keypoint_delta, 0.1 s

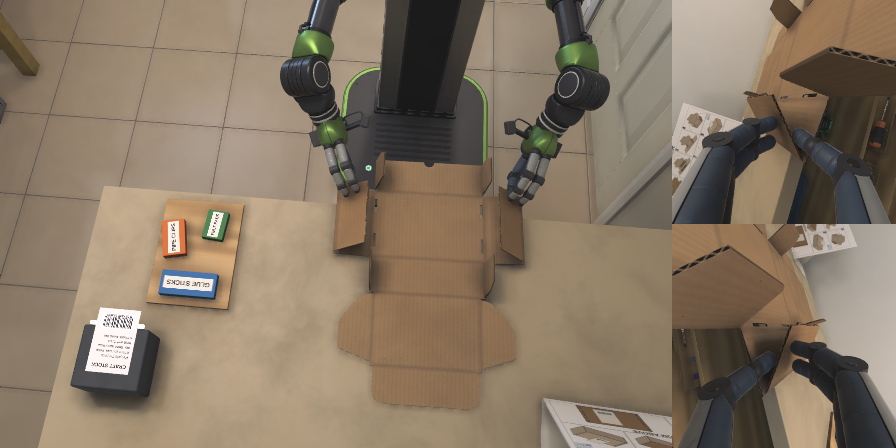R 10 1157 544, 32 33 -89, -22 -89 -41, 16, tips 0 -17 146, 12 15 146, -12 16 147. L 335 1156 522, -43 33 -84, -16 89 43, 16, tips 0 17 146, 12 -15 147, -12 -16 147. Base. Camera 1193, -2 93 37, 100 2 0

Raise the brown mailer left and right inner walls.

R500500500499497498501504502t500500499i500498499m500500500 L500500500500496499498504503t500500499i500503499m500500499 B500500500
